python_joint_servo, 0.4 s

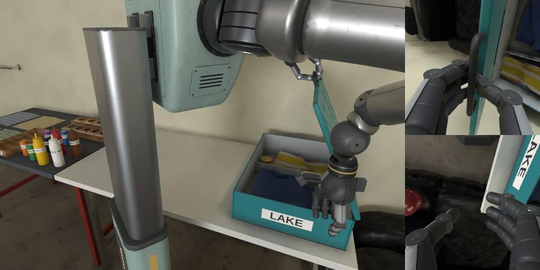R joints 78 74 -116 134 -64 -28 93, 286 -326 187, 0 -1 -100, 64 77 -1, 40, tips 0 -29 145, 23 28 147, 0 28 147, -23 28 146. L joints 92 38 -83 118 -55 -14 111, 553 -33 477, 41 -58 -70, -40 58 -71, 0, tips 0 5 144, 23 -1 144, 0 -8 148, -23 -1 144. Torso joints 920. Base. Camera -236 -579 648, 47 79 -41, 86 -51 -1
right.servo_j([1.367, 1.299, -2.021, 2.332, -1.114, -0.481, 1.626])
right.gripper.move(0.040)
right.move_thumb(0.000, -0.029, 0.145)
right.move_index(0.023, 0.028, 0.147)
right.move_middle(0.000, 0.028, 0.147)
right.move_ring(-0.023, 0.028, 0.146)
left.servo_j([1.601, 0.660, -1.454, 2.059, -0.951, -0.243, 1.940])
left.gripper.move(0.000)
left.move_thumb(0.000, 0.005, 0.144)
left.move_index(0.023, -0.001, 0.144)
left.move_middle(0.000, -0.008, 0.148)
left.move_ring(-0.023, -0.001, 0.144)
torso.move(0.920)
base.move(0.000, 0.000, 0.000)

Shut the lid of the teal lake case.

right.servo_j([1.367, 1.298, -2.021, 2.332, -1.114, -0.481, 1.627])
right.move_index(0.023, 0.028, 0.146)
right.move_middle(0.000, 0.027, 0.147)
right.move_ring(-0.023, 0.027, 0.146)
left.servo_j([1.547, 0.777, -1.467, 2.164, -0.894, -0.281, 1.895])
left.move_thumb(0.000, 0.006, 0.144)
left.move_index(0.023, -0.005, 0.146)
left.move_middle(0.000, -0.002, 0.146)
left.move_ring(-0.023, -0.005, 0.146)
